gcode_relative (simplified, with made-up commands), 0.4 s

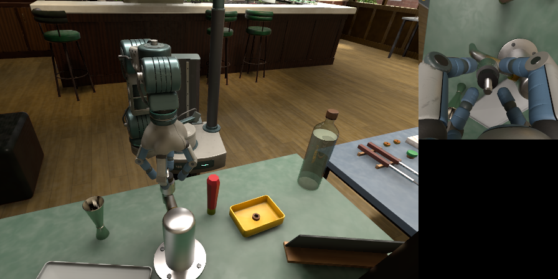R 488 -60 1125, 0 0 -100, 98 -19 0, 50, tips 0 -35 157, 35 0 157, 0 35 157, -35 0 158. Base. Camera 987 -54 1556, -82 16 -55, 17 98 4

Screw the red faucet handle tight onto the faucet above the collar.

G91 G1 X0.1 Y-0.2 Z48.8 A0.1 B-0.1 C6.4 S50.6
